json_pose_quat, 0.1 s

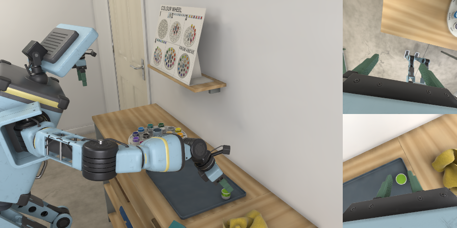R 650 -552 58, 58 -13 -81, -21 -98 0, 42. L 348 346 264, 0 0 -100, 0 -100 0, 110. Base. Camera 100 -1290 717, 39 83 -39, 90 -44 -4
{"right": {"position": [0.650, -0.552, 0.058], "rotation": [0.034, 0.945, -0.101, 0.309], "gripper": 0.042}, "left": {"position": [0.348, 0.346, 0.264], "rotation": [0.000, -1.000, 0.000, -0.001], "gripper": 0.110}, "base": [0.000, 0.000, 0.000]}

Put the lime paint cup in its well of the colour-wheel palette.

{"right": {"position": [0.651, -0.552, 0.044], "rotation": [0.035, 0.945, -0.100, 0.310]}}
